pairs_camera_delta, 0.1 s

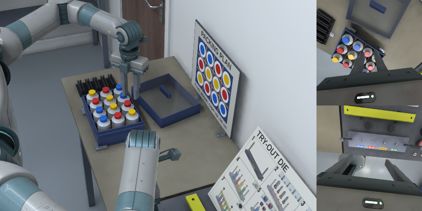R -38 291 1237, -1 77 64, 30 61 -73, 128. L -102 -44 1742, -1 77 63, 89 29 -34, 36. Base. Camera 1228, 1 -77 -64

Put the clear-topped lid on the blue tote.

R: position x=+0 y=+0 z=+0 | L: position x=+31 y=-18 z=+23 rotation rx=+0.5 ry=-9.9 rz=-8.5 | base forward=+0 left=+0 turn_left=+0.0
